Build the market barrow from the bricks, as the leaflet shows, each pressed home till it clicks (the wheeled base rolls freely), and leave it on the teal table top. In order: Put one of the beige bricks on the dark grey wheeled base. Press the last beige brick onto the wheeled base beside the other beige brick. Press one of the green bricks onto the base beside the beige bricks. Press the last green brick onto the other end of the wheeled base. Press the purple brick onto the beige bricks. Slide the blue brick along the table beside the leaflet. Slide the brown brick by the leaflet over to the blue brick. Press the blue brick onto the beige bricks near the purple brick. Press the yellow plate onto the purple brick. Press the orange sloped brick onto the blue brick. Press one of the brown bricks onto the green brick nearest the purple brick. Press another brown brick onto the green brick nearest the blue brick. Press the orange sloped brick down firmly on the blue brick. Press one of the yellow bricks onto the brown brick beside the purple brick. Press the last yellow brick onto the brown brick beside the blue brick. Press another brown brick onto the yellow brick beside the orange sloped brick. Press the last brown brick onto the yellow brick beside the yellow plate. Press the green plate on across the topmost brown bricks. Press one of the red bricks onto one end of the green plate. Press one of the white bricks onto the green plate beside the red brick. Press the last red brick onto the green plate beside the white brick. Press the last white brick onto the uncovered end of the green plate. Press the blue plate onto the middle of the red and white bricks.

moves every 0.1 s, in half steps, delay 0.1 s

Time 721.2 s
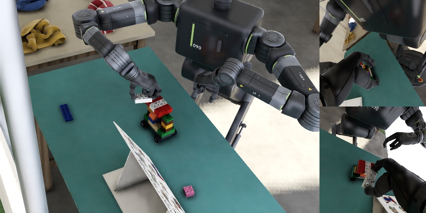C543 R514788562499600500597501524058t516509624i524582625m507582625r490543556l478541551e454750621 L571785566500600500556500417044t515483624i523424626m507423625r490460566l479460559e650747510

R587506474500462500500
R582508476500466500500
R570514480500470500500e549504430
R555522485499476498500e539506448
R534520493499484498500
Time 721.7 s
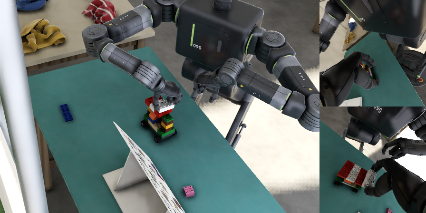C543 R534790556500600500586500552058t516509624i524582625m507582625r490543556l478541551e466753599 L571785566500600500556500417044t515483624i523424626m507423625r490460566l479460559e650746510

R514512498
hold
R499498503498500501500
hold
R499500503
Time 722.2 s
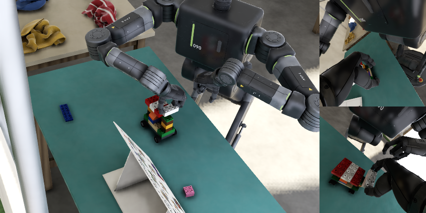C543 R537793555500600500583500556058t516509624i524582625m507582625r490543556l478541551e469754595 L571785566500600500556500417044t515483624i523424626m507423625r490460566l479460559e650747510

R500512504500498500500
R499524507
R499528507
R500524504
R500518504
